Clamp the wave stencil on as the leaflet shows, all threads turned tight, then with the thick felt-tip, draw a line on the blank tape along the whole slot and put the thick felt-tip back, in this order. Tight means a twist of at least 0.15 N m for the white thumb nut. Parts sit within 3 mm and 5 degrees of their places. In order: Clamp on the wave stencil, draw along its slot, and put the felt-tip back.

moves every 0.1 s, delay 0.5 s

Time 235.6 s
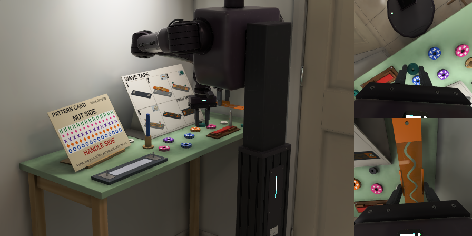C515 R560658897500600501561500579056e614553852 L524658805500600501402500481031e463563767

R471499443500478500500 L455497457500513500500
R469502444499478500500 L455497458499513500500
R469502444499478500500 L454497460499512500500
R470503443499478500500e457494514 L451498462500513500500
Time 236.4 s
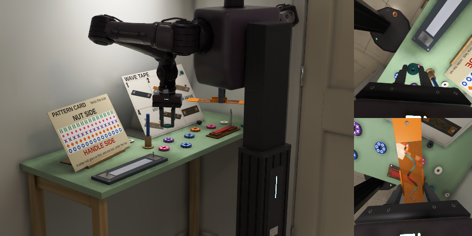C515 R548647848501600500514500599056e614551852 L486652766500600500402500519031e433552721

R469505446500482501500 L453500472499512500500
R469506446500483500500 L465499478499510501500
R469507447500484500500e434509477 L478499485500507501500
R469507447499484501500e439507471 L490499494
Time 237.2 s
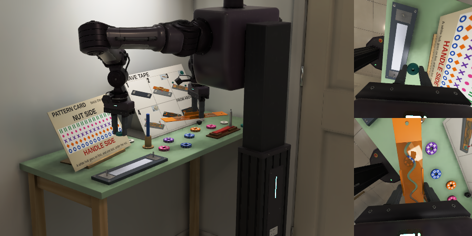C515 R519652799501600500456500590056e557553849 L445652740501600500415501553031e439554672

R487503476500493501500e482500479
R495501489500496501500e492498489
hold
hold
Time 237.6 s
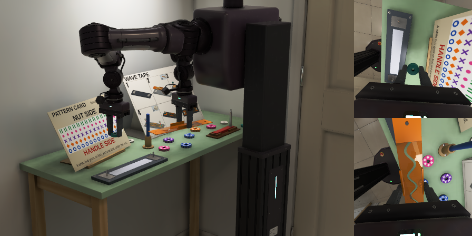C515 R505655776501600500436500577056e534557833 L443652740500600500416500555031e439554672

hold
hold
R501499499
hold
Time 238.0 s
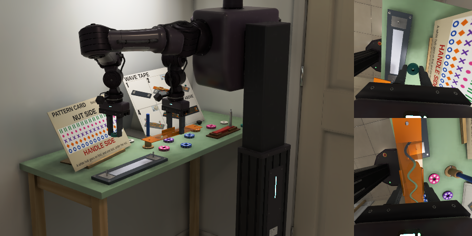C515 R499657767500600500429500570056e530558827 L443652739500600500416500555031e439554672

L502499501
hold
L502499500
hold
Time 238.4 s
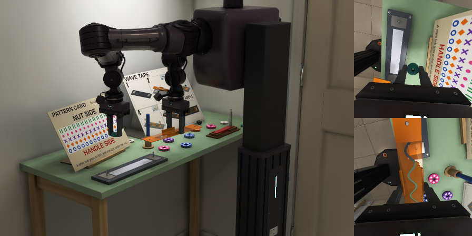C515 R499657767500600500429500570056e529558827 L443652740500600500416500554031e439554672

hold
B500503501
B501510503
B502521506
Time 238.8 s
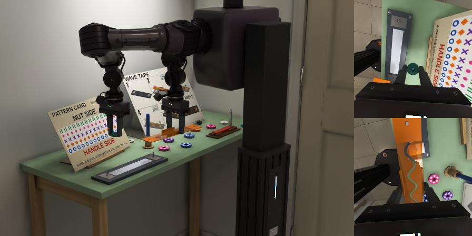C515 R499657767500600500429500571056e529558827 L443652740500600500416500555031e438554672

B503531510
B504540513
B504546515
B504549515
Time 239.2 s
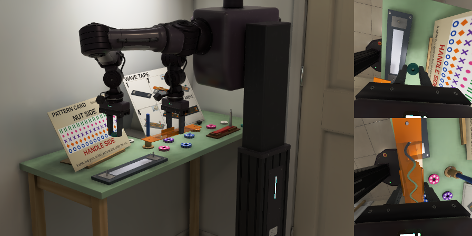C515 R498657766500600500429500570056e528558825 L442651739500600500416500554031e437554671

B504548515
B504546514
B504541513
B503534511
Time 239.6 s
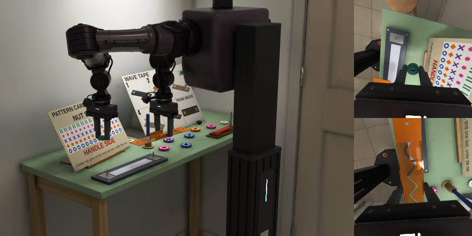C515 R483657753500600500426500567056e511558814 L428652724500600500414500551031e426554656

B502524508
B502514505
hold
hold
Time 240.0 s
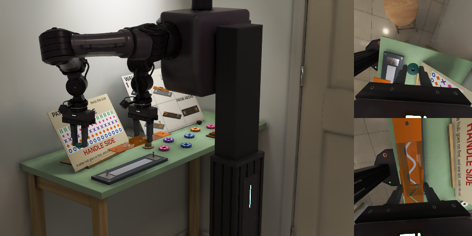C515 R466657736501600500423500564056e491558799 L412652705500600500412500547031e413554637

hold
hold
hold
hold
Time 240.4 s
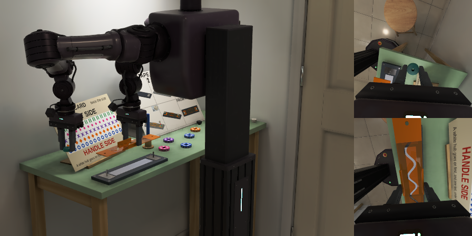C515 R459657731501600500422500563056e484558794 L406652698500600500411500546031e409554631

hold
hold
hold
hold
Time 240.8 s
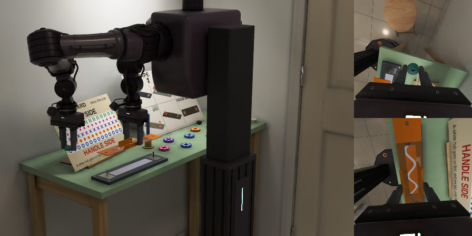C515 R460657731500600500422500563056e484558794 L407652699500600500411500546031e409554631

R503515501
R505530502
R505531502
R503524501500500501500
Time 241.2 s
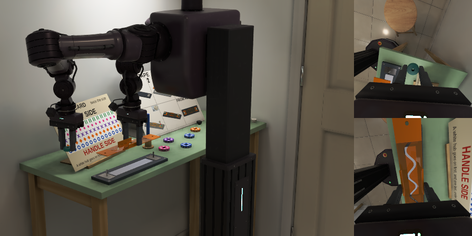C515 R460657731500600500422500563056e484558794 L407652698500600500411500546031e409554631

R502513500
hold
R501500500
hold
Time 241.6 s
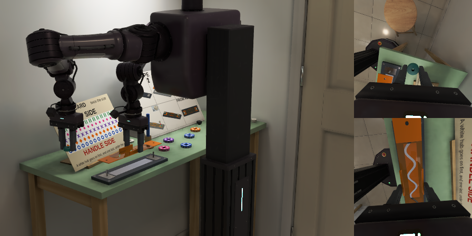C515 R461665732501600500422501563056e484562793 L407652698500600500411500546031e409554631

hold
hold
hold
R502499501
R502500502
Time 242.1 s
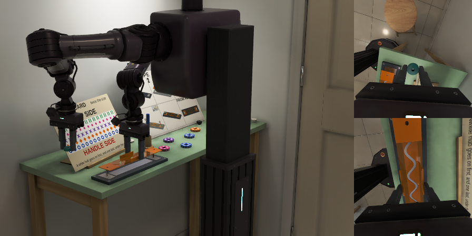C515 R461670732500600500422500563056e484566792 L407652698500600500411500546031e409554631

R502500502
hold
hold
hold
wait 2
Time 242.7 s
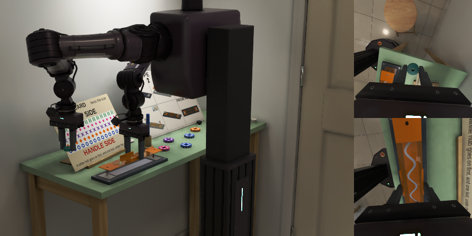C515 R461671732500600500422500563056e484566793 L407652698500600500411500546031e409554631

hold
hold
R500501498
R499502496
hold
hold
R501499501
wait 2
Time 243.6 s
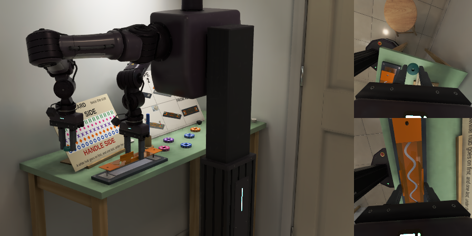C515 R461671732500600500422500563056e484567792 L407652698500600500411500546031e409554631

hold
R500500500500499500500
R500503500
R501505500
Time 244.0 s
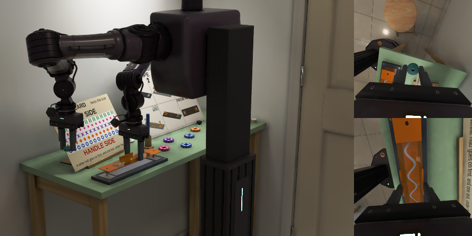C515 R461671731500600500422500563056e483567792 L407652698500600500411500546031e409554631

hold
hold
hold
hold
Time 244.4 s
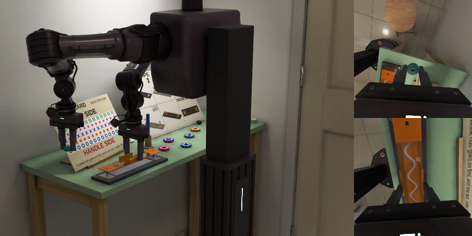C515 R460672731500600500422500562056e483567792 L407652698500600500411500546031e409554631

R502500501
R502502501
R502504500
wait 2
R501500500
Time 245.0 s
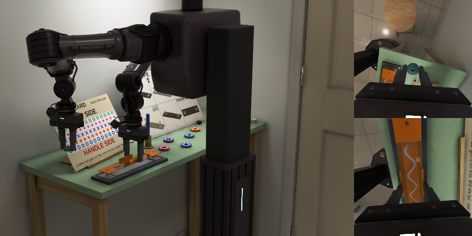C515 R460673731500600500422500562056e483568792 L407652698500600500411500546031e409554631

hold
R501500500
R501506500
R501512500500500500514e499506496
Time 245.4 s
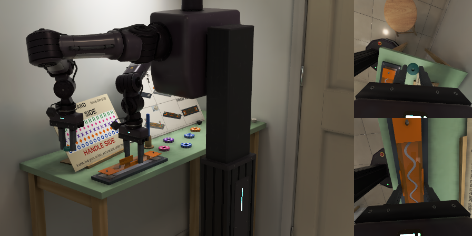C515 R461674732500600500422500562056e483568791 L407652698500600500411500546031e409554631

R501509500e499503497
Re500501500
hold
hold
hold
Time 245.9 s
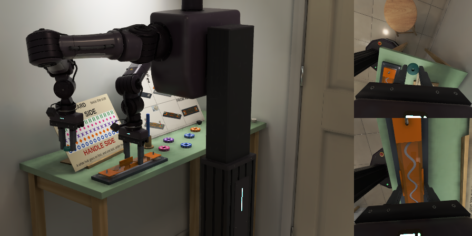C515 R460677732500600500422500562056e483570791 L407652698500600500411500546031e409554631

hold
hold
R502486500
R503473503500500500494
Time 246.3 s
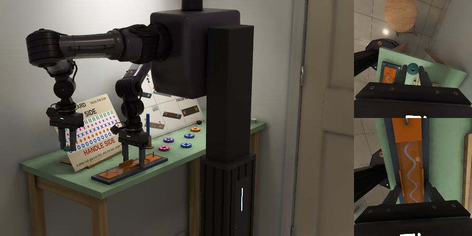C515 R460678732500600500422500562070e483570790 L407652698500600500411500546031e409554631

R509468515500499501500e508476519
R518470530500497500500
R526480543500496500500
R531492552500495500500
R533498555500495500494e543485541
R533498555500495500500e548483537
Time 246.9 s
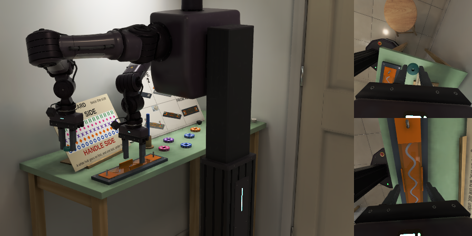C515 R461670733500600500422500562070e485564795 L407652698500600500411500546031e409554631

R533497554500494499494e553483533
R533497553500494499500e561492530 L502499499500501500500
R533496553500495500493e577507528 L509501501500508500500
R534496555500495500500e583512520 L518503504500517501500
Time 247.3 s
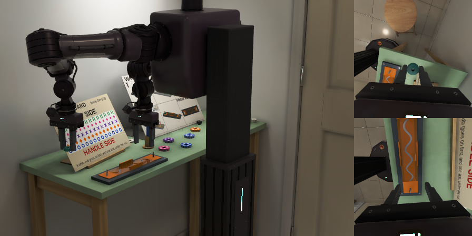C515 R473663753499600500418500557058e501555814 L407652698500600500411500546031e409554631

R535496555500495500500e580509509 L527504506500526501500
R534495555501495500500e575507499 L534506506500534500500
R534494554501495500500 L538508506500538500500e489505518
R534493553500494500500 L539508507500539500500
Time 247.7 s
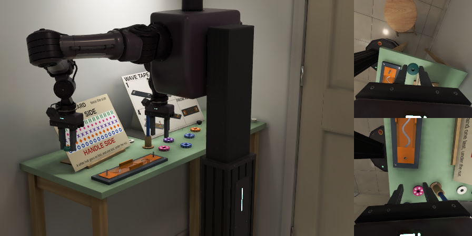C515 R487662777500600500413500549045e531553828 L407652698500600500412500548031e409554631

R535492552501494500500 L538509507500539500500
R537493550501495500500 L535512507500537500500
R539492549500494500500 L527519505500531500500e490515525
R541491547500494499500 L517526503500523500500e494520518
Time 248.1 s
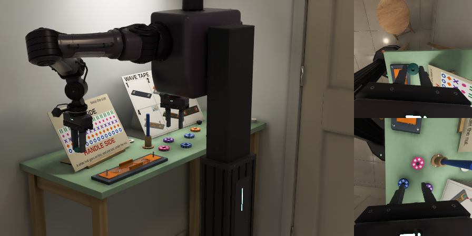C515 R502660802500600500409500542045e566555827 L420654701500600500441500581031e406555637

R544491543501494499500 L508525500500512499500e498515512
R545491541501494500500 L501519499e499508506
R548490539501494500500 L500510498501500500500
R550490536501494500500
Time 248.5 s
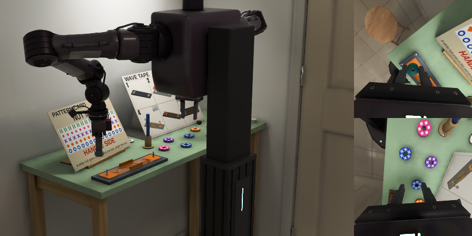C515 R518657825499600499406499535045e588557818 L436660704499600500496500600031e401559649

R551490535500493499500
R551492536500493499500
R550498535501493500500
R551506532501493500500
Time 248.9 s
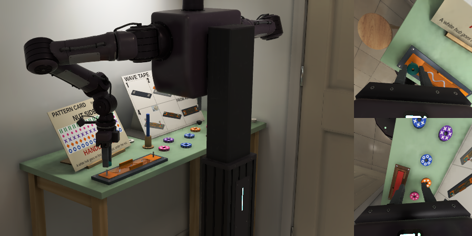C515 R536653842499600499404500527045e598559811 L439669705500600499512501599031e400563653

R545522526501494499500
R536536520501495499500
R521542511 L499500499
R508541504
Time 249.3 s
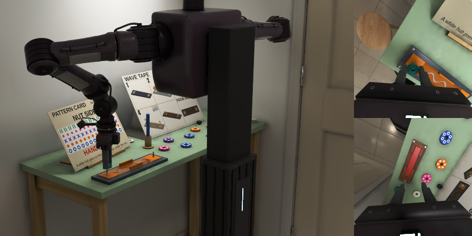C515 R561650861499600499401499516045e604560804 L439670705500600500512500599031e400564652

R501533500501499500500
R499523498
R499511497
R499503498
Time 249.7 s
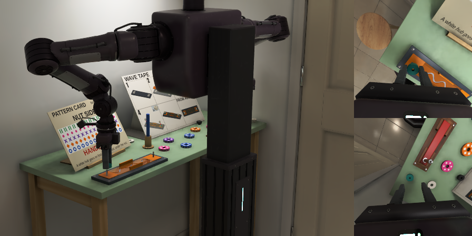C515 R580662872500600499400500508045e599559809 L439670705500600500512500599031e400564652

hold
hold
hold
hold
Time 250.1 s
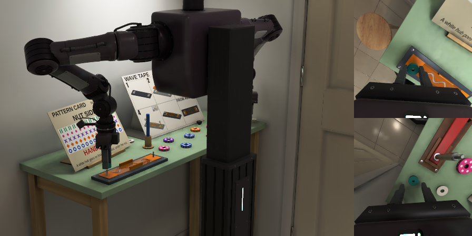C515 R581675872500600499400500507045e594560814 L439670705500600500512500599031e400564652

hold
R499498497 L500500498
hold
R499498498
hold
L499500499
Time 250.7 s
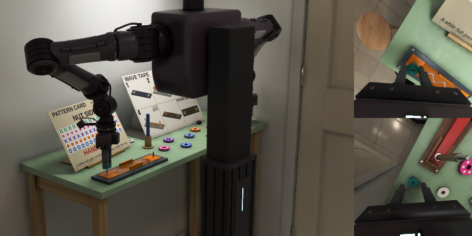C515 R581675872500600500400500507045e594560814 L439670705500600500512500599031e400564652

hold
R500504497 L500502498
R500511496 L500506497e502507499
R500512497 L500509497e502509498
R500510498 L500510498e502509500
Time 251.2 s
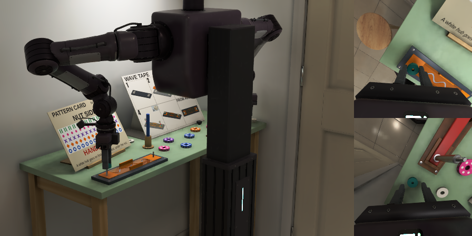C515 R580675872500600500400500507045e594560814 L439670705500600500512500599031e400564652

R500506499 L500512499
R500501498500500500494 L500514499500500500512
R500499499 L500509499
R500500499 L500503498
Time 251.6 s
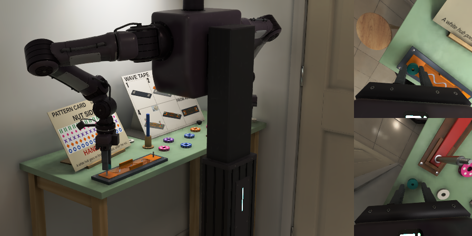C515 R580679871500600500400500507045e592560815 L439672704500600500512500599031e401566651

hold
L500500499
R500499499500500500494
hold
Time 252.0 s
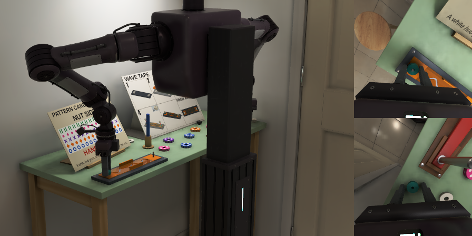C515 R580681871500600500400500507045e591561816 L439677704500600500511500599031e401569652

R500499499500500500494
hold
R501498498500500500494
hold
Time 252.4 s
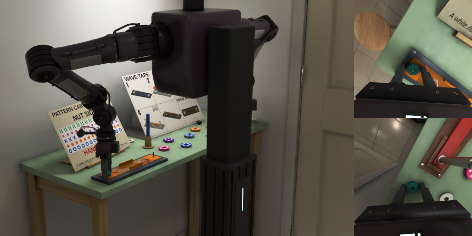C515 R580681871500600500400500507033e591561816 L439678704500600500512500599043e401569652

R500499499501500500494
hold
hold
R500486498 L500487499500501500500
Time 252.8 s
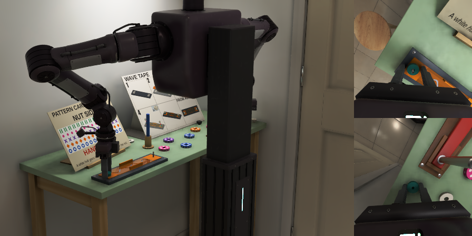C515 R580681871500600499400500507030e591561816 L439678704500600500511500599043e401569652

R500472499 L499474499500503500500
R501460499500499500500 L493465497500511500500
R500452498 L487460497500519500500
R494446495499498500500 L483457500501524501500
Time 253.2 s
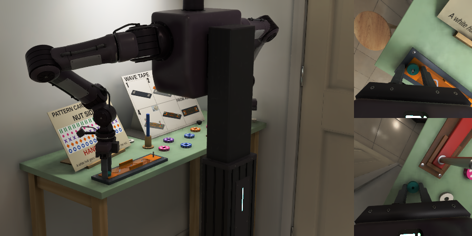C515 R580681871500600500400500507030e591561816 L439678704500600500511500599043e401569652

R485447490499497500500 L480457503501527502500
R470461482499496499500 L476458506501529503500
R456478475499496499500 L473460509502531504500
R449491470500496500500 L469463513504531505500e507486486
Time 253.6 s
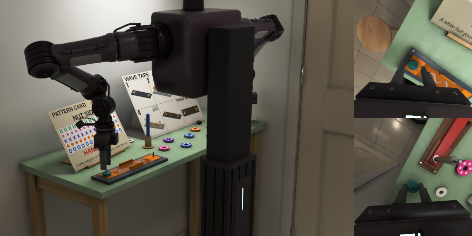C515 R580668871500600501400499506030e600559809 L436665704500600500524500597043e402562646

R449498467500496501500 L468466516506531505500e508488486
R451503465500496500500 L468468518507532504500
R452507463500496500500 L467469519507532504500
R453508462499496501500 L466472522509532504500
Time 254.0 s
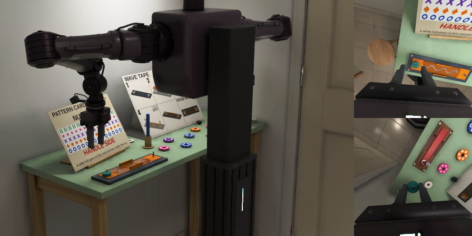C515 R571649866500600500400500501030e604559804 L427646706497600503562500579043e405555638

R454508461499495501500 L467475524510532503493
R455508460500495500500 L469480523510529501500
R458508457500496500500 L471484523510527500500
R460507455500496501500 L473489524510525499500
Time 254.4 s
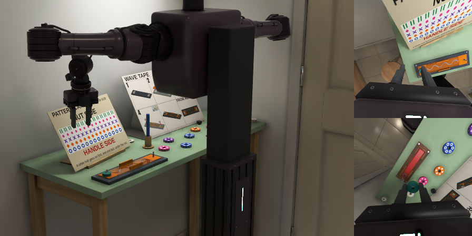C515 R548649852501600501400501495030e601558807 L413631714494599515591499540043e409551632

R463506454500496501500e467499521 L475492524510523499500
R465506452500496500500 L476494525511522498500
R467505450500496500500 L476496525511521496500
R470506448499496500500 L476498524510521496500e487492536
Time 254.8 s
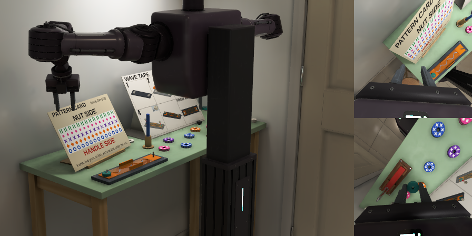C515 R527653834501600500401501488030e592558815 L398621725502595530600499495037e409551632

R471505448499496501500e447506514 L477497523509520496500e487490544
R472504448500496501500 L482496519507516496500e489495541
R473504448500496500500 L489498513505511497500
R473504446500496500500 L495499505502505499500
